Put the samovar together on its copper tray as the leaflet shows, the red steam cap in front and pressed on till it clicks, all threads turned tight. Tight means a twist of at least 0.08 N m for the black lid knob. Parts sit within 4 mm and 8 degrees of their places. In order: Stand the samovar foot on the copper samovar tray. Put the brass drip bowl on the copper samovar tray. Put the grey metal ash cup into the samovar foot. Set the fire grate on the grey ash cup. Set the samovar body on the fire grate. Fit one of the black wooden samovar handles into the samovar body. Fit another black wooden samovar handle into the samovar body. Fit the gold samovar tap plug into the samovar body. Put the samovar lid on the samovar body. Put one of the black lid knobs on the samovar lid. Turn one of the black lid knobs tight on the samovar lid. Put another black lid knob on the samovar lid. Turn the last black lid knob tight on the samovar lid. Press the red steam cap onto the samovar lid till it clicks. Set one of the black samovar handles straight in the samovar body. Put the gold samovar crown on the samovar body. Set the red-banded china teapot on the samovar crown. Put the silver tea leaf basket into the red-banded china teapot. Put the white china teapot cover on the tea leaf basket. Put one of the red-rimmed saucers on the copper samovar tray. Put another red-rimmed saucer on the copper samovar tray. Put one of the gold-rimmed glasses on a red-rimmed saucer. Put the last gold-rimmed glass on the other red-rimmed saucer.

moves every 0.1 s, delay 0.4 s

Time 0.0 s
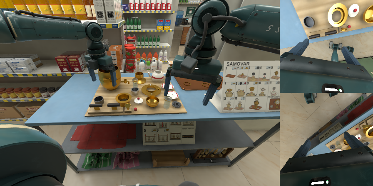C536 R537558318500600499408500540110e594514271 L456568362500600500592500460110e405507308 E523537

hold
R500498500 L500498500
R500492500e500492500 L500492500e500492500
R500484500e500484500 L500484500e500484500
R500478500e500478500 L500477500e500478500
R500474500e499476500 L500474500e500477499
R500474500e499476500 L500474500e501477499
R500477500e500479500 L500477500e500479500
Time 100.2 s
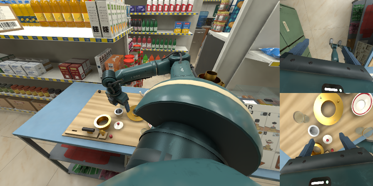C538 R472614357512598517584499445082e541546357 L363568195500600500546500589110e413506140 E437538

R449514476500486501500
R454514479500488501500
R464514483500490501500
R474512488500492501500
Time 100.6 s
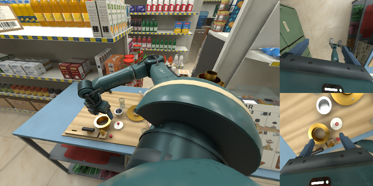C538 R449619346509598519594498465082e517550359 L363567195500600500546500589110e413506140 E437538

R485510493500495501500
R493506497500497500500
R498503499
hold
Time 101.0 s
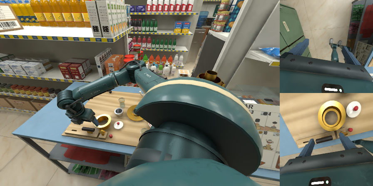C538 R431625338505598520598499481082e497554355 L363567195500600500546500589110e413506140 E437538

hold
hold
hold
R501504500500501501500
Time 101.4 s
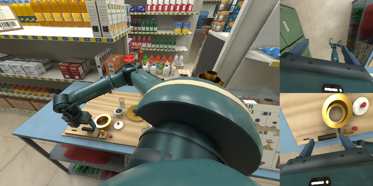C538 R428627337504598520599499485082e493556353 L363567195500600500546500589110e413506140 E437538

R501508499
R501512499
R500513499
R500514500
R500513500
R500510500
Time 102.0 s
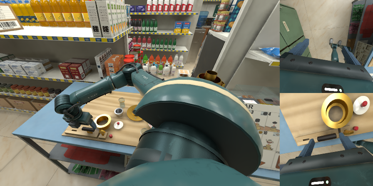C538 R429629337504598520599500484082e494557354 L363567195500600500546500589110e413506140 E437538

R499506500
hold
hold
R500500500500500500482
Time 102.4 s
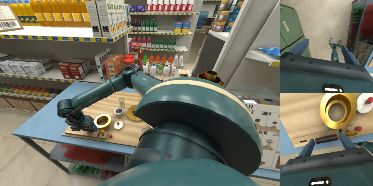C538 R429635337504598520599499484082e493559353 L363567195500600500546500589110e413506140 E437538

hold
hold
hold
R500499500
